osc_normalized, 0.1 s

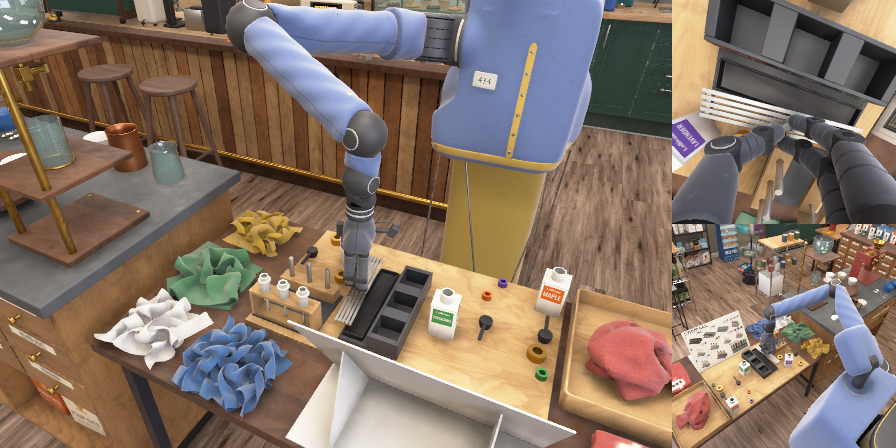R 724 -172 87, 0 -1 -100, 96 29 0, 0, tips 0 -10 176, 15 15 178, -15 2 175. Base. Camera 1486 166 803, -74 -38 -56, -45 89 -1

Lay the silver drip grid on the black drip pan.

[-0.001, 0.045, -0.012, 0.049, -0.013, -0.028, 1.00, 0.000, 0.000, 0.000, 0.000, 0.000, 0.000, 0.000, 0.000, 0.000, 0.000, 0.000, 0.000]
